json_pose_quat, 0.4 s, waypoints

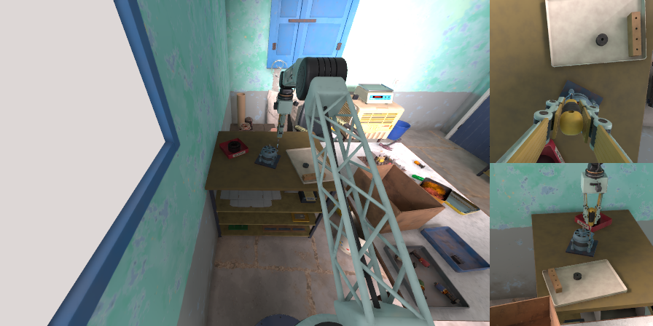R 1085 -13 223, 0 0 -100, -100 6 0, 30. Base. Camera 64 211 837, 75 1 -66, 1 -100 0
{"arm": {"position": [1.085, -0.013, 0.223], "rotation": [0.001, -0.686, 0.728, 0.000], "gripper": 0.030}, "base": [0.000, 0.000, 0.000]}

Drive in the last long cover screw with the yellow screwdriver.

{"arm": {"position": [1.085, -0.013, 0.216], "rotation": [0.001, -0.779, 0.627, 0.001], "gripper": 0.000}}
